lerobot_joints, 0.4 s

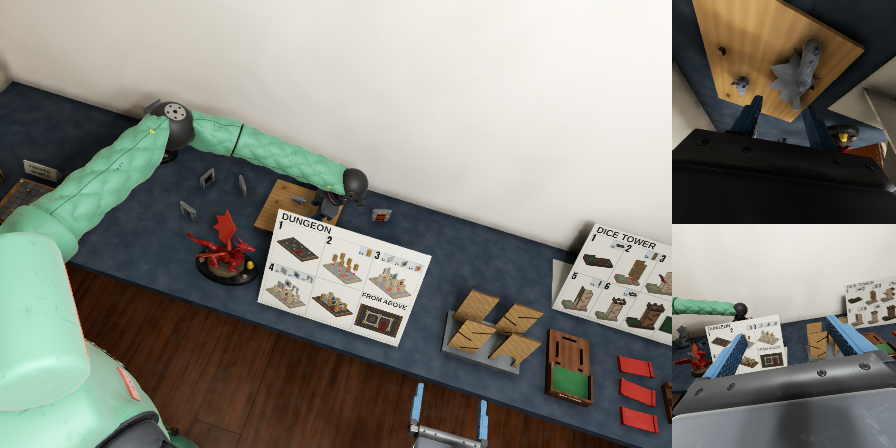R joints -16 46 43 137 -92 47 -17, 562 -482 1220, 87 49 -7, 49 -87 4, 110. L joints 87 23 -106 74 -94 99 -3, 873 153 891, -20 42 -88, -82 -56 -8, 58. Torso joints 720. Base. Camera 99 -441 2187, 49 32 -81, 68 -72 13
{"right_j1.pos": -16.3, "right_j2.pos": 45.6, "right_j3.pos": 42.8, "right_j4.pos": 136.8, "right_j5.pos": -92.2, "right_j6.pos": 47.4, "right_j7.pos": -16.9, "right_grip.pos": 100, "left_j1.pos": 86.9, "left_j2.pos": 22.6, "left_j3.pos": -106.4, "left_j4.pos": 74.0, "left_j5.pos": -94.3, "left_j6.pos": 99.2, "left_j7.pos": -2.5, "left_grip.pos": 53, "t1.pos": 720.5, "forward.pos": 0.0, "left.pos": 0.0, "turn_left.pos": 0.0}

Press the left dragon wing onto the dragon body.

{"right_j1.pos": -16.3, "right_j2.pos": 45.6, "right_j3.pos": 42.8, "right_j4.pos": 136.8, "right_j5.pos": -92.2, "right_j6.pos": 47.4, "right_j7.pos": -16.8, "right_grip.pos": 100, "left_j1.pos": 86.6, "left_j2.pos": 23.0, "left_j3.pos": -106.4, "left_j4.pos": 74.1, "left_j5.pos": -94.5, "left_j6.pos": 98.6, "left_j7.pos": -2.7, "left_grip.pos": 16, "t1.pos": 720.4, "forward.pos": 0.0, "left.pos": 0.0, "turn_left.pos": 0.0}
